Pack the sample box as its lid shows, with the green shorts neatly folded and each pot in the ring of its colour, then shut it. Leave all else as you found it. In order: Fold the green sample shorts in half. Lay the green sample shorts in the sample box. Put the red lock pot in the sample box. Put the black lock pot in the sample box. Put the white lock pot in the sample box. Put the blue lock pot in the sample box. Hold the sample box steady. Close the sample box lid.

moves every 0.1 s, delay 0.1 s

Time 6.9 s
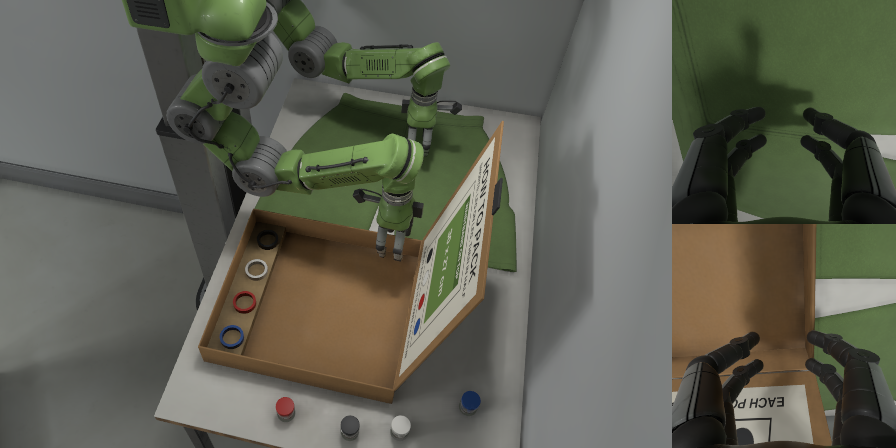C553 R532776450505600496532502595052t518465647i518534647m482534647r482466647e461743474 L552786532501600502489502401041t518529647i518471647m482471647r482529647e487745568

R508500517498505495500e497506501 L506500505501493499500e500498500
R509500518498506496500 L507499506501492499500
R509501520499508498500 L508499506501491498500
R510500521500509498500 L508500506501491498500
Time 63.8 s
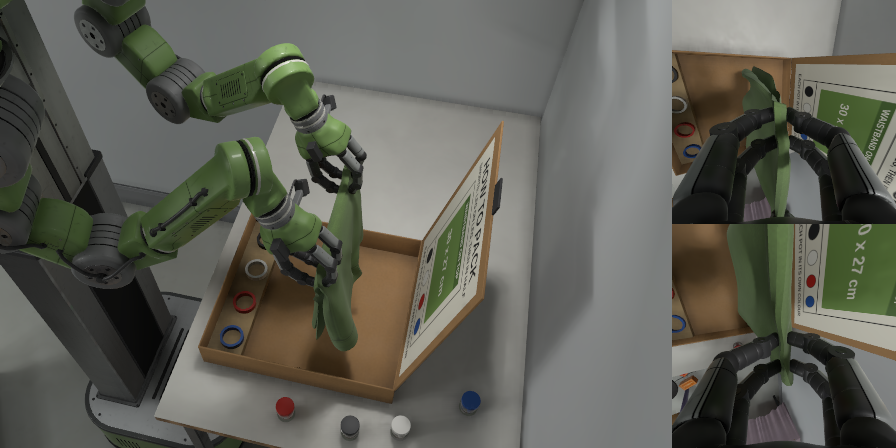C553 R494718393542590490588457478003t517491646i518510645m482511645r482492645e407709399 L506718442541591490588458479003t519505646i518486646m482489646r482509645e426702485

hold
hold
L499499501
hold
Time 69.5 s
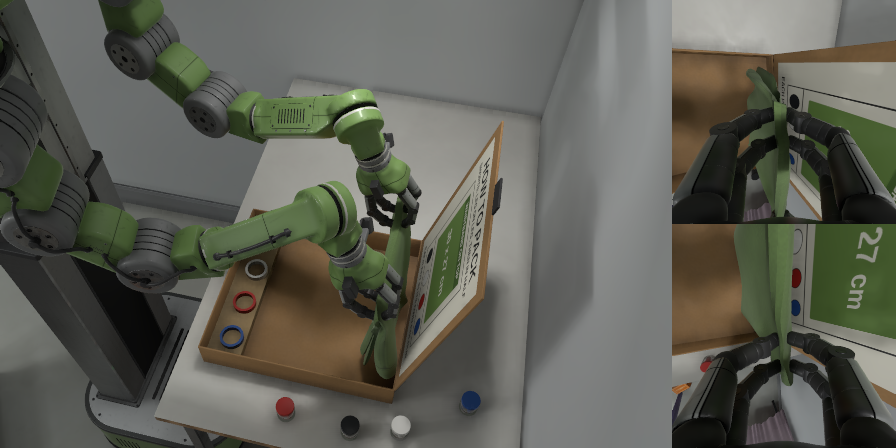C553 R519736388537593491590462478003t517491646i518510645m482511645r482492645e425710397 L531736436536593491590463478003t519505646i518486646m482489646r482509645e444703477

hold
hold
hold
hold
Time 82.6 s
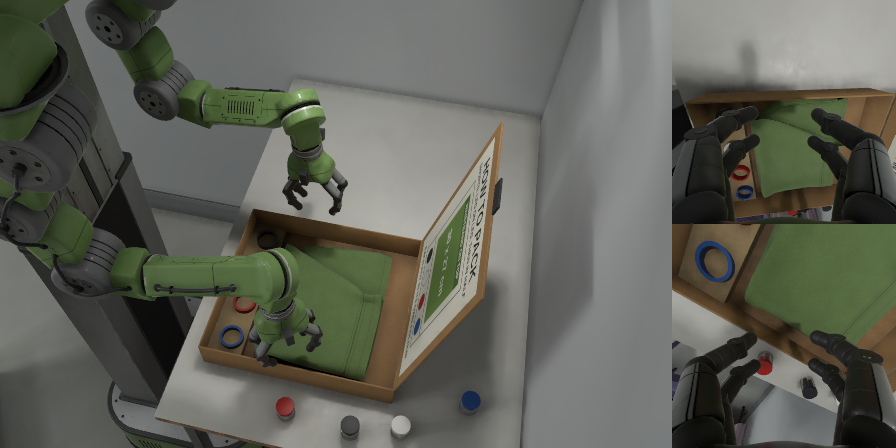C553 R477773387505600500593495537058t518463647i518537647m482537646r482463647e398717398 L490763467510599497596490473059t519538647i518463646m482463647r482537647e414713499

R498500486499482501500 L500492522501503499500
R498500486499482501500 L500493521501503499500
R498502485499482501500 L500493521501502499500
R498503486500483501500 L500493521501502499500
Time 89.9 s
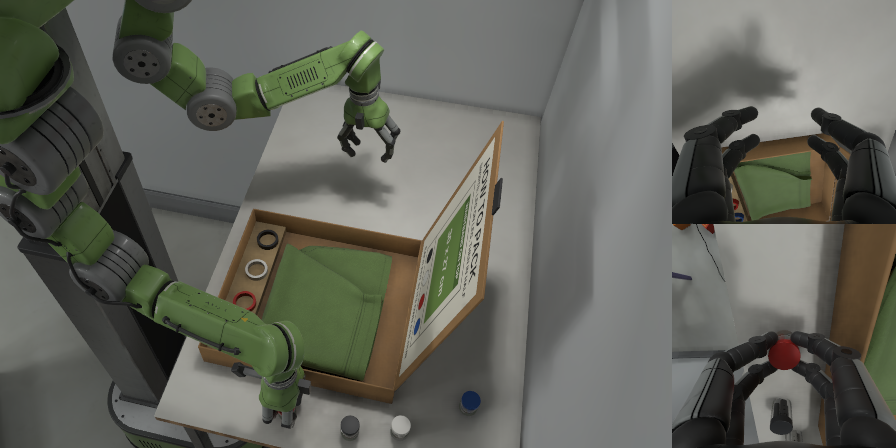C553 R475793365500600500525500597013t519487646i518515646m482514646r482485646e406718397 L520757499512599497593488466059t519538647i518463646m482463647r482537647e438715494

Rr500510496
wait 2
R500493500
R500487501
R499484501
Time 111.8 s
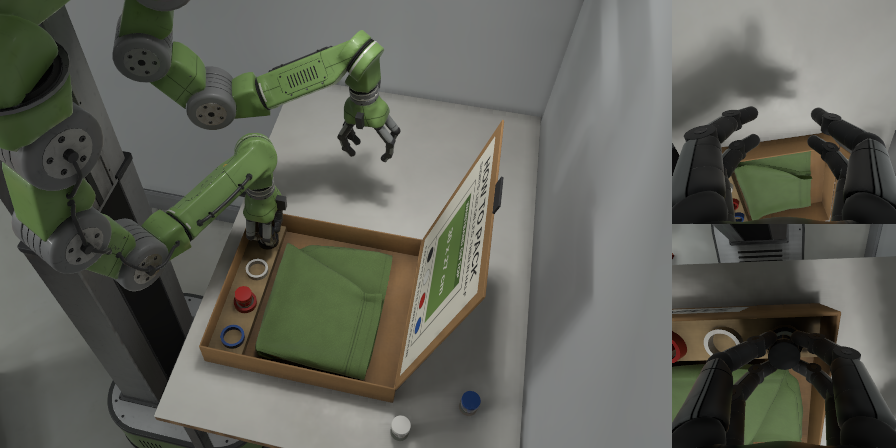C553 R461787464500600500525500597015t519485646i518516646m482516646r482485646e412721404 L520757499512599497593488466059t519538647i518463646m482463647r482537647e438714494

Rt500497500i500503500m500503500r500497500
R499499500
R499494500t500499500
R499490500t500499500r500499500
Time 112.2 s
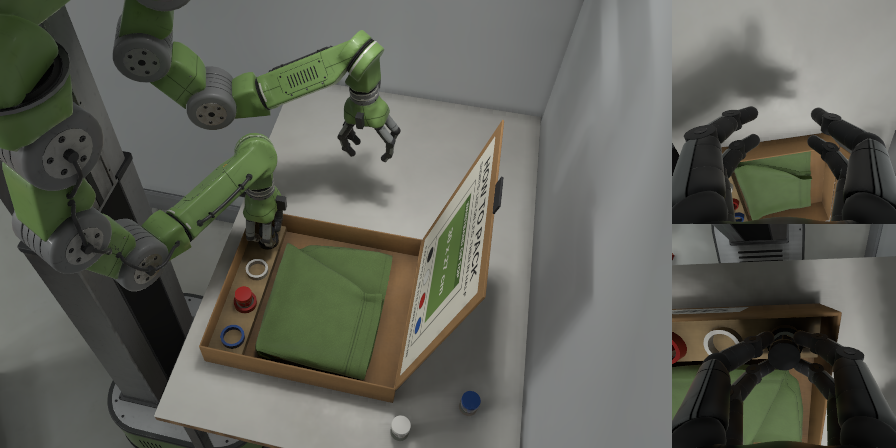C553 R461787464500600500525500597021t519482646i518519646m482519646r482482646e412721404 L520757499512599497593488466059t519538647i518463646m482463647r482537647e438714494

R499488499t499499500r500499500
R499488499
R499488499r500499500
R499489499
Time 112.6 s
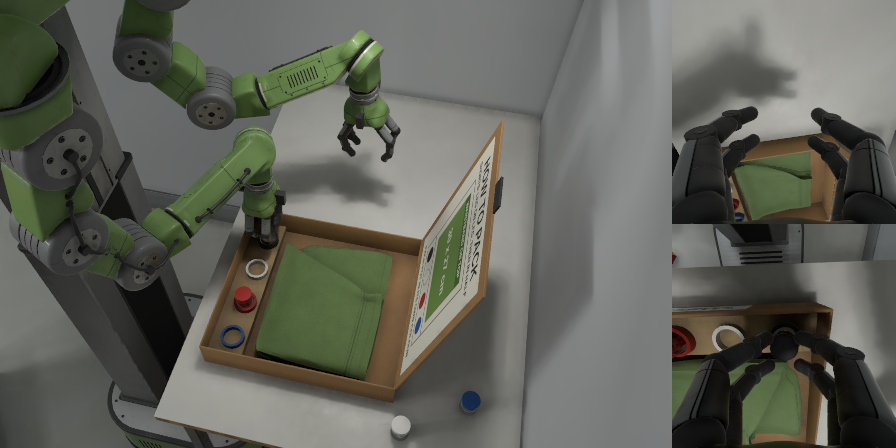C553 R461782464500600500525500597022t518481646i518519647m482519646r482481646e412720404 L520757499512599497593488466059t519538647i518463646m482463647r482537647e438714494

hold
R499498500
hold
hold
R502496495500499499500t500494500i500506500m500506500r500494500 L499498499
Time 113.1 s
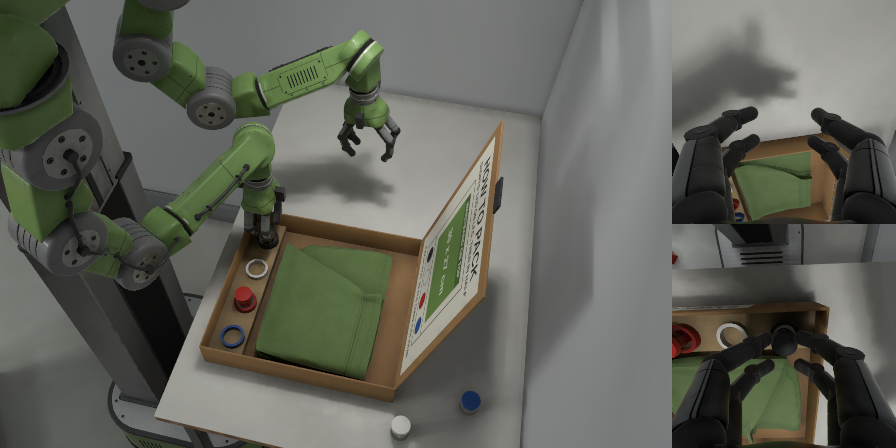C553 R461780464500600500525500597022t518481646i518519647m482519646r482480646e412719404 L520757499512599497593488466059t519538647i518463646m482463647r482537647e438714494

R505492490500497499500t500488500i500512500m500512500r500488500 L500497499500500499500
R506491488500497499500 L500496499
R506491489500497499500 L500496499500500499500
R506490488499497499500i500503500m500503500 L500496499500500498500
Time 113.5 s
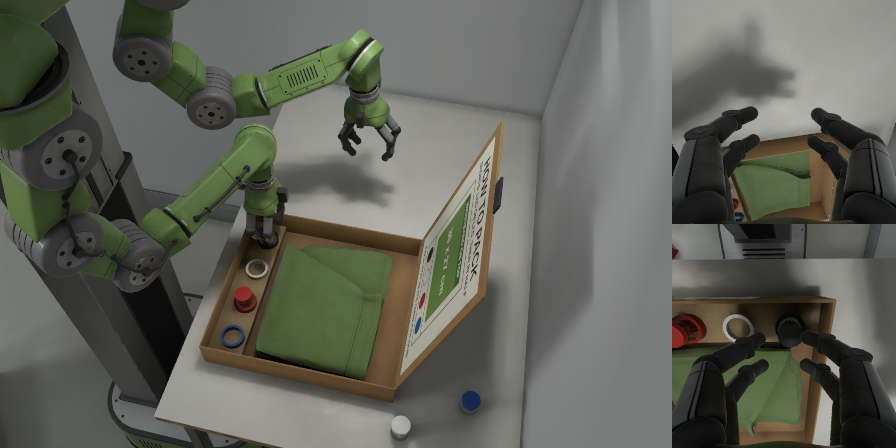C553 R463777461501600500522500598042t518471646i518529647m482529646r482471647e412719403 L520756499513599497593487466059t519538647i518463646m482463647r482537647e438714494

R507490487499497499500t500499500 L501496499
R507489486500496499500 L501496499500500499500
R508489485500496499500 L501495499500501498500
R508489483499496499500 L501495499
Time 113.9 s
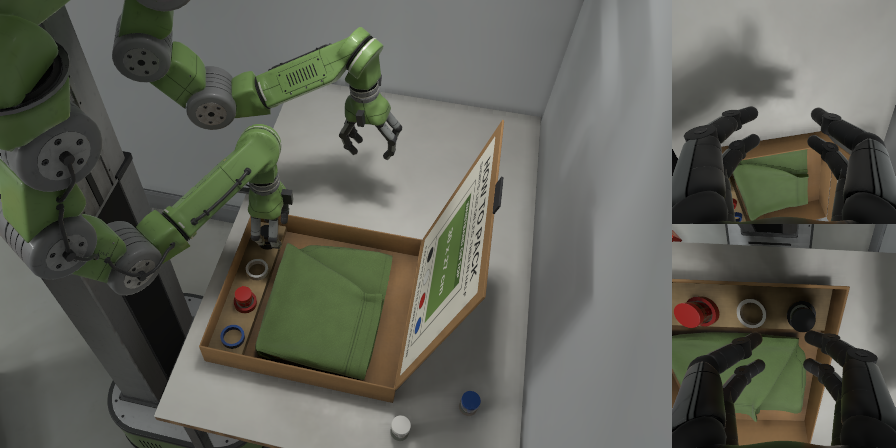C553 R466773456502600500517500599046t518469646i518531647m482531646r482468647e411718401 L521755499514599497593485466059t519538647i518463646m482463647r482537647e438714494

R508490482499496498500 L501495499499500498500
R510490480500495498500 L501494499
R511491478500494498500 L501494499500500498500
R511492476499493498500 L502494499500500497500
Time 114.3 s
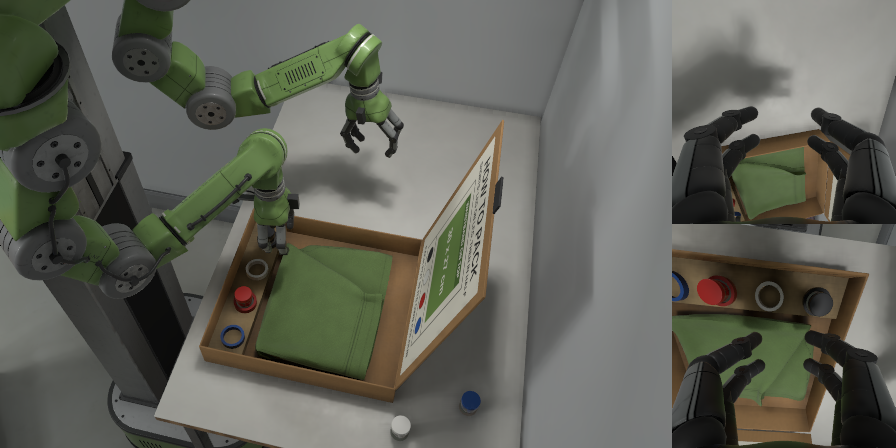C553 R471768447504600500509499600047t518468646i518531647m482531646r482468647e409717399 L522753499517598496592483466059t519538647i518463646m482463647r482537647e438714494

R511493473500492499500 L502494499
R511494469500491499500 L502493499499500498500
R511493466500490498500 L502492499499500497500
R511493462500489498500 L502492499500500497500
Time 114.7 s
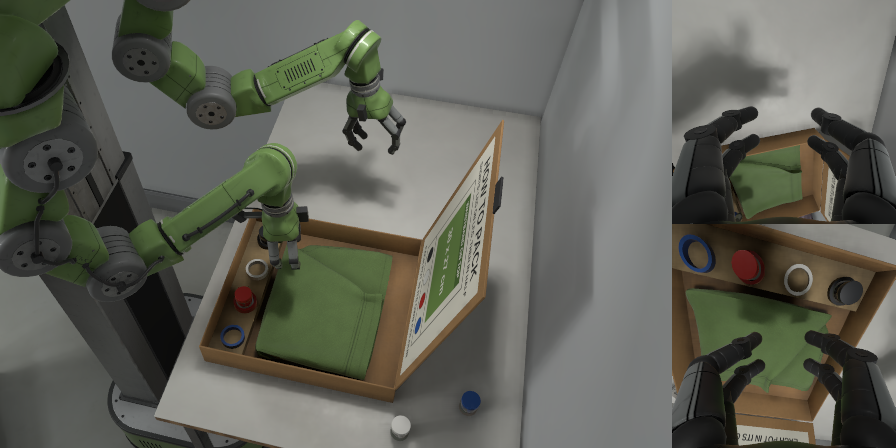C553 R476765435506600501497499600047t518468646i518531647m482531646r482468647e406716397 L523750498520598495592479466059t519538647i518463646m482463647r482537647e438714494

R510494460500489499500 L502492499500500497500
R511493457499489499500 L502492499499500497500
R511493455499488498500 L503492499499500497500
R511494454500488498500 L503492499499500497500
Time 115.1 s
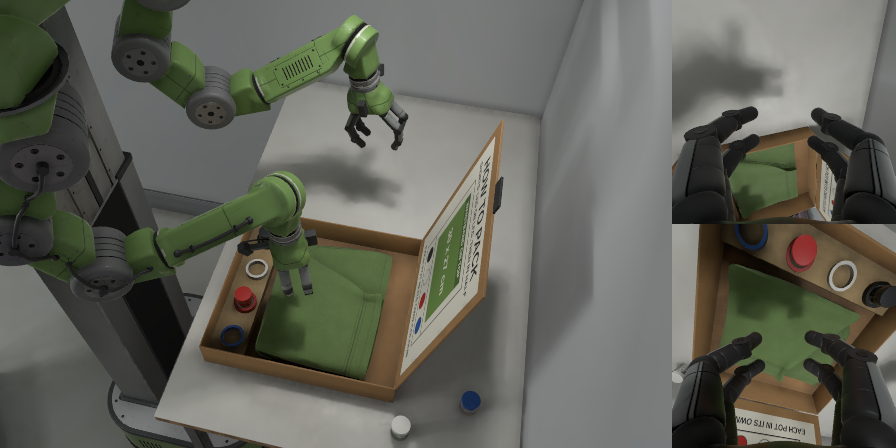C553 R481762417508600503480498598047t518468646i518531647m482531646r482468647e403715396 L525747498525597494591475466059t519538647i518463646m482463647r482537647e438714494

R512494453500488498500 L503492499499500497500
R512495453500488498500 L503491499499500497500
R513495453499488498500 L503491499500500497500
R513495455499488499500 L503492499500500497500
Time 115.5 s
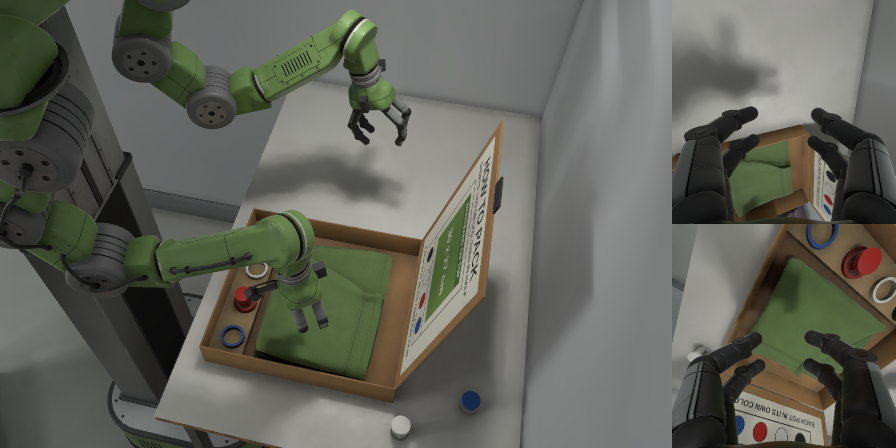C553 R486760397510599506462498593047t518468646i518531647m482531646r482468647e405713397 L527743498529595492590470467059t519538647i518463646m482463647r482537647e438714494

R514496457499488499500 L503492499499500497500
R516496461500488498500 L503491499499500497500
R516496465500488498500 L502492499499500497500
R517497469500488499500 L502492499499500497500
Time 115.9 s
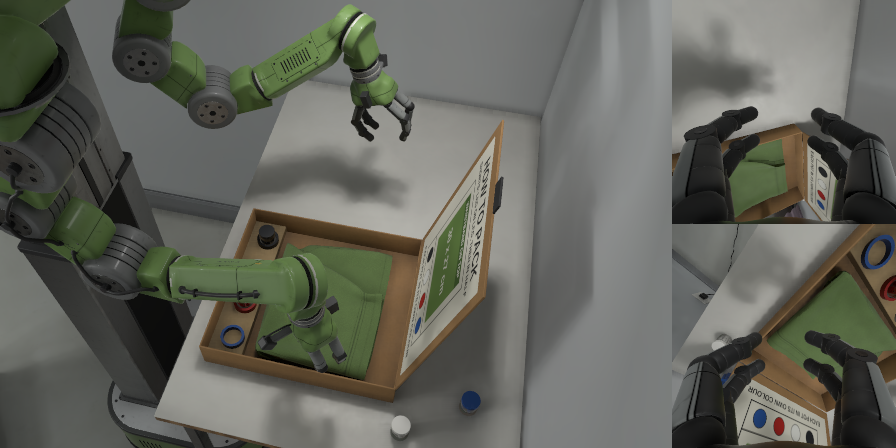C553 R493758378510599509446498584047t518468646i518531647m482531646r482468647e414711394 L529740497533594492588466467059t519538647i518463646m482463647r482537647e439713494

R517497473499489499500 L502492499500500497500
R518497478499490498500 L503492499500500497500
R519498482500490498500 L502493499499500498500
R520499487500490498500 L502494500499500498500
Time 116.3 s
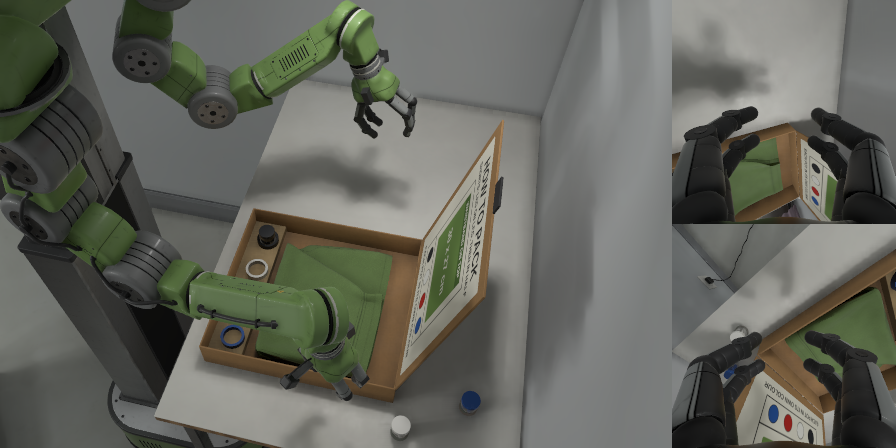C553 R500757366510599510432499574047t518468646i518531647m482531646r482468647e424709389 L530737496537592491587462467059t519538647i518463646m482463647r482537647e439713494

R520499491500490499500 L502494500500500497500
R520499493500491499500 L502494500500500497500
R519499493500491499500 L501494500499500498500
R518500494501491499500 L501495500
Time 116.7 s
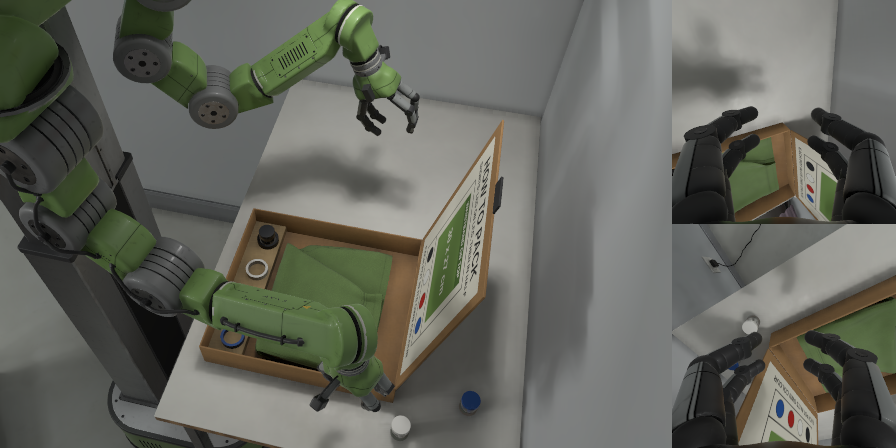C553 R510757361510599513422500562047t518468646i518531647m482531646r482468647e434706384 L532734496541591490585459468059t519538647i518463646m482463647r482537647e439713494

R518500494501492499500 L501495499499500498500
R517500494500493499500 L501495499
R516500495500493499500 L500496500500500498500
R515500496500493499500 L501496500
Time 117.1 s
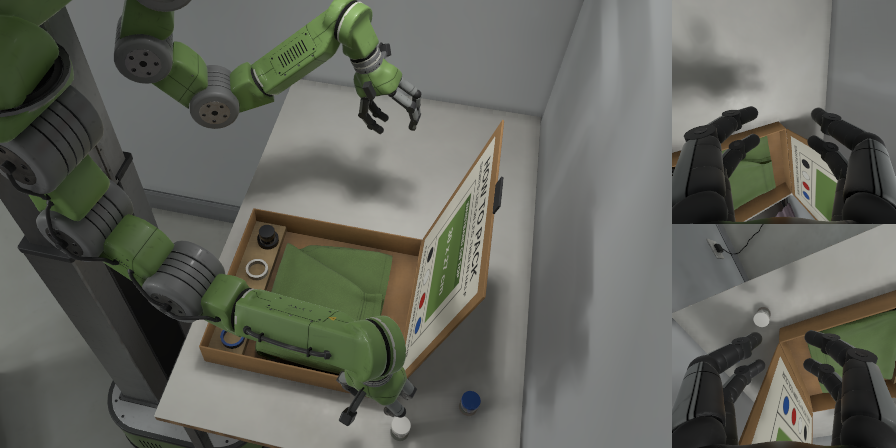C553 R518757358508598515415499552047t518468646i518531647m482531646r482468647e442703380 L533732496543590489584456468059t519538647i518463646m482463647r482537647e439713494

R513500496501494499500 L501496500500500499500
R513500496501495499500 L500496500
R513500497500495499500 L500496500499500499500
R512500497500495499500 L500496500499500498500
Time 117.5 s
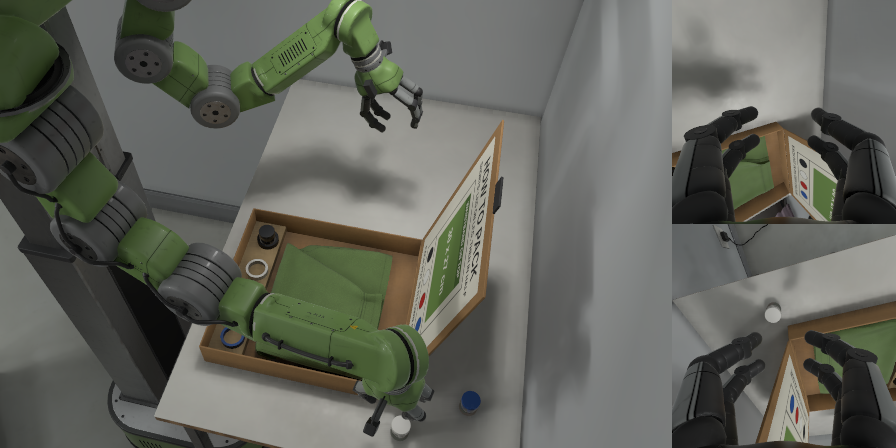C553 R524758356508598517410499544047t518468646i518531647m482531646r482468647e449700377 L534731496544589489583455468059t519538647i518463646m482463647r482537647e440713494

R510500497500496499500 L500497501
R506499499500497499500 L500498500
R501499500
hold
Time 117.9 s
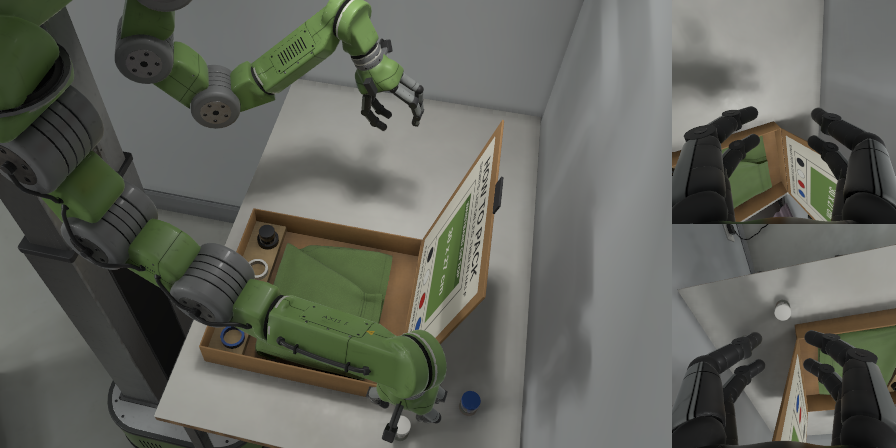C553 R529758355507598518407500537047t518468646i518531647m482531646r482468647e454697375 L534729496545588489583453469059t519538647i518463646m482463647r482537647e440713494

hold
hold
hold
R499501500 L499502501
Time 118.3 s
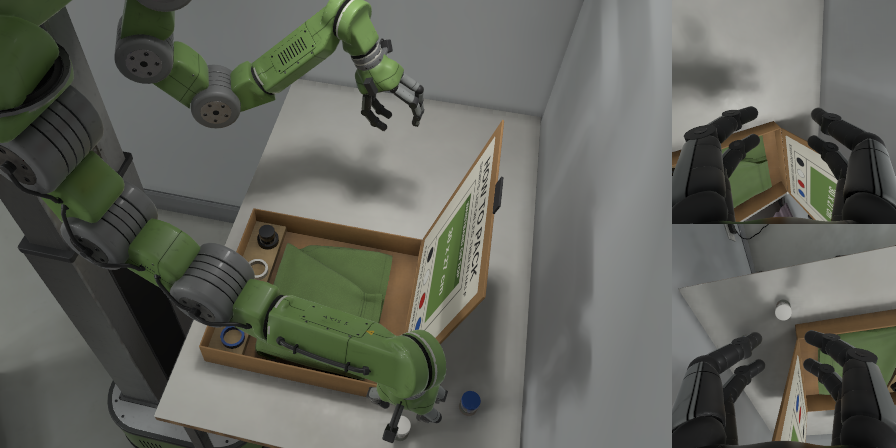C553 R529758355507598518407500537047t518468646i518531647m482531646r482468647e454697375 L534729495545588488583453469059t519538647i518463646m482463647r482537647e440713494

R499507501e501503500 L499507501e500507500
R499515501e501510500 L499515500e500514500
R499521500e501517500 L499521500e499518500
R499521500e502519499 L499522500e499519500
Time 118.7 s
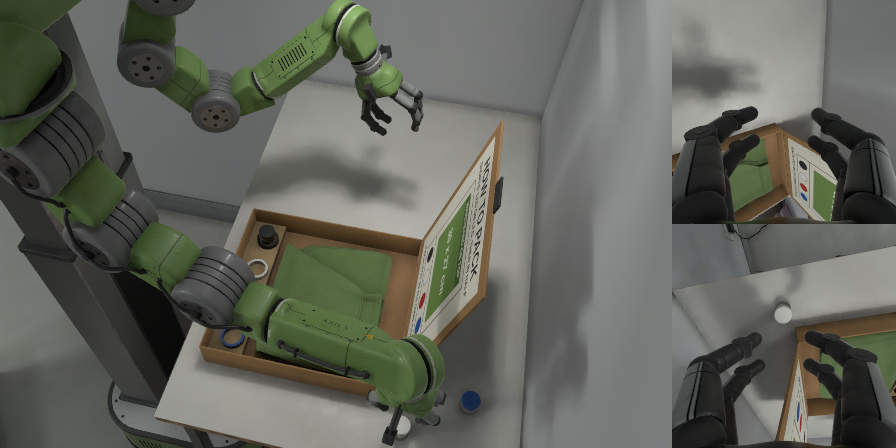C553 R529763355507598518407500537047t518468646i518531647m482531646r482468647e454699375 L534734496545588488583453469059t519538647i518463646m482463647r482537647e439716494

R499519500e501518500 L499519500e500519500
R499516500e501517500 L499516500e501518500
R499516500e501517500 L499516500e501518500
R499516501e501517500 L499517501e501518500
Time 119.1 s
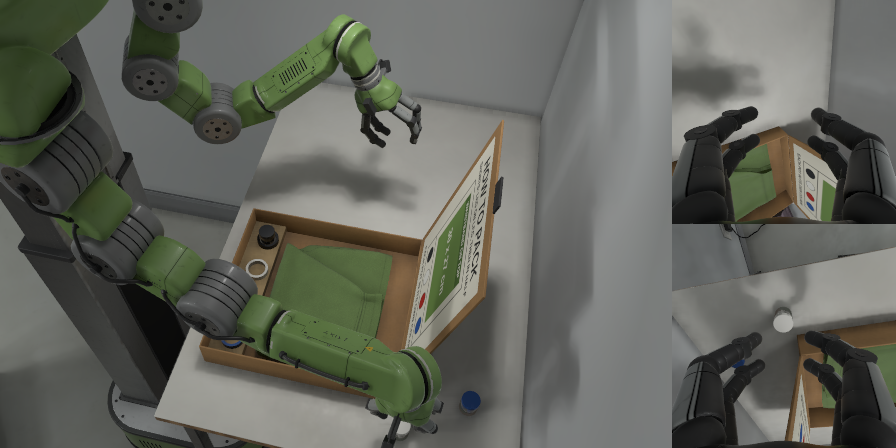C553 R529771355507598518407500537047t518468646i518531647m482531646r482468647e454708375 L534742495545588488583453469059t519538647i518463646m482463647r482537647e439725494

R499516501e501517500 L499517501e501518500
R499516500e501517500 L499516500e501518500
R499517500e501517499 L499517500e501518500
R499515500e501517500 L499515500e501517500
